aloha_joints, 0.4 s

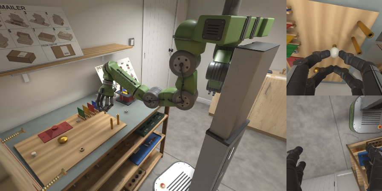R joints 72 -58 92 78 121 146 -41, 164 -463 90, 0 0 -100, 0 100 0, 126, tips 18 -74 147, 18 74 147, -18 74 147, -18 -74 147. L joints 20 -10 70 57 91 153 104, 446 435 126, -13 36 -92, -94 -34 0, 14, tips 18 15 146, 18 -15 146, -18 -6 146, -18 4 145. Torso joints 744. Base. Camera -272 745 635, 66 -58 -48, -65 -76 3
[0.353, -0.173, 1.221, 0.998, 1.584, 2.669, 1.824, 0.11, 0.018, 0.015, 0.146, 0.018, -0.015, 0.146, -0.018, -0.006, 0.146, -0.018, 0.004, 0.145, 1.265, -1.008, 1.598, 1.365, 2.112, 2.553, -0.723, 1.00, 0.018, -0.074, 0.147, 0.018, 0.074, 0.147, -0.018, 0.074, 0.147, -0.018, -0.074, 0.147, 0.744, 0.000, 0.000, 0.000]

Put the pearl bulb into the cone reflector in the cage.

[0.131, -0.034, 1.318, 0.717, 1.388, 2.881, 1.895, 0.00, 0.018, -0.001, 0.140, 0.018, 0.008, 0.135, -0.018, 0.016, 0.133, -0.018, -0.017, 0.133, 1.266, -1.008, 1.598, 1.364, 2.113, 2.553, -0.724, 1.00, 0.018, -0.074, 0.147, 0.018, 0.074, 0.147, -0.018, 0.074, 0.147, -0.018, -0.074, 0.147, 0.744, 0.000, 0.000, 0.000]
